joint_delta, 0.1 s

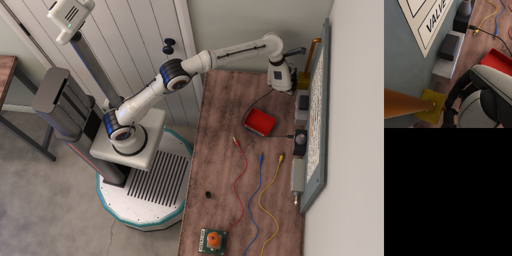R joints -38 48 55 -41 79 118, 731 440 80, 34 50 -80, 9 -86 -50, 0, tips 22 52 154, 27 80 157, 9 65 89, -15 61 79, -31 60 72. Torso joints 458. Base. Camera 727 -517 1739, -21 34 -92, 95 29 -11

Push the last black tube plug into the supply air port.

R501510483500504490501t506517491i503481488m500500500r500500500l501500500 B500500500
